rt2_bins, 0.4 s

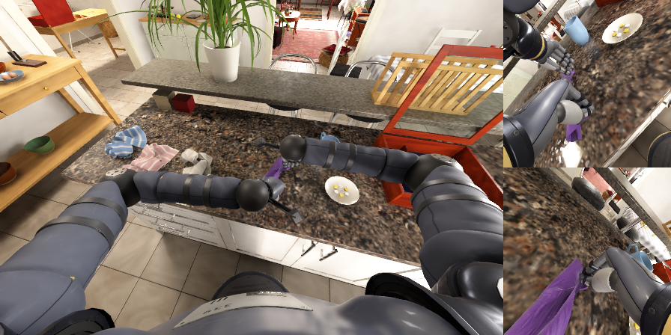R 541 -186 24, 1 -1 -100, 90 -43 1, 0, tips 14 42 125, 22 51 126, 2 47 126, -13 47 122, -28 49 109. L 380 -106 25, 1 -1 -100, -79 62 -1, 0, tips 14 -46 123, 21 -51 126, 5 -47 125, -13 -47 122, -27 -49 109. Base. Head -6 52. Camera 125 -8 546, 62 -6 -78, -10 -100 0

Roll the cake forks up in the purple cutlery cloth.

0 130 127 125 130 128 128 255 128 128 128 128 128 128 128 128 128 128 128 128 128 128 128 125 130 126 128 128 128 255 128 128 128 128 128 128 128 128 128 128 128 128 128 128 128 128 128 128 128 128
